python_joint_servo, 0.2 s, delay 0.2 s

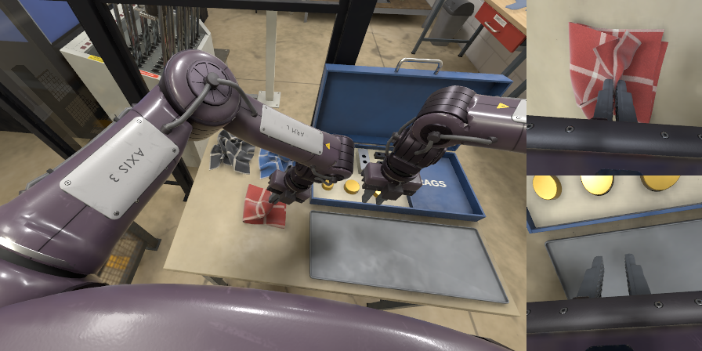R joints 116 51 -129 114 -67 7 -28, 435 -248 132, 0 0 -100, -6 -100 0, 26. L joints 97 -17 -130 72 -77 16 -7, 447 13 49, 2 41 -91, -5 -91 -41, 3. Torso joints 768. Base. Head 7 56. Camera 127 6 647, 56 7 -83, 12 -99 0
right.servo_j([2.018, 0.892, -2.244, 1.985, -1.172, 0.126, -0.488])
right.gripper.move(0.026)
left.servo_j([1.689, -0.293, -2.267, 1.262, -1.336, 0.280, -0.130])
left.gripper.move(0.003)
torso.move(0.768)
base.move(0.000, 0.000, 0.000)
head.move(0.121, 0.969)

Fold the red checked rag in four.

right.servo_j([2.022, 0.892, -2.242, 1.986, -1.175, 0.129, -0.487])
left.servo_j([1.642, -0.351, -2.277, 1.170, -1.377, 0.282, -0.156])
left.gripper.move(0.000)
torso.move(0.766)
base.move(0.000, 0.000, 0.001)
